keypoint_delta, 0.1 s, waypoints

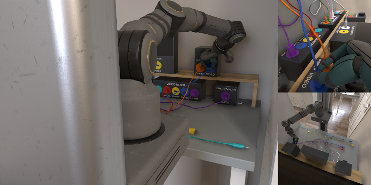R 300 190 1014, 30 77 56, -89 1 46, 0, tips 15 31 104, 14 49 106, 5 38 53. Base. Camera 363, -1 28 96, 100 3 0

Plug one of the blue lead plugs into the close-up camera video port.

R498501497497499503506499499t498508497i500492497m500500500 B500500500
